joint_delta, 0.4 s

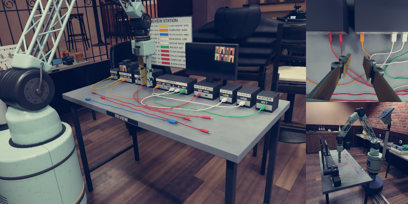R joints -8 32 112 1 34 16, 722 100 75, 2 1 -100, -15 -99 -1, 43. Torso joints 17. Base. Camera -251 -874 466, 67 65 -36, 67 -74 -8

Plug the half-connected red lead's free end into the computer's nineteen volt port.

R595484538493490564513 B500500500
